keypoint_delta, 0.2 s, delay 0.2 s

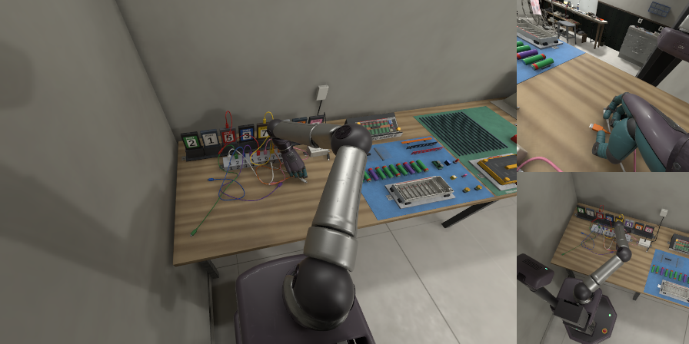R 192 741 569, 32 94 12, 35 0 -94, 13, tips 17 27 106, 17 66 108, 7 43 74, -10 40 66, -21 39 59. Base. Camera 760, 0 79 61, 100 0 0

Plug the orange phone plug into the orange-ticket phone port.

R502523506498501504501501495t500499500i500500500m500500499r500500500l500500499 B500500500
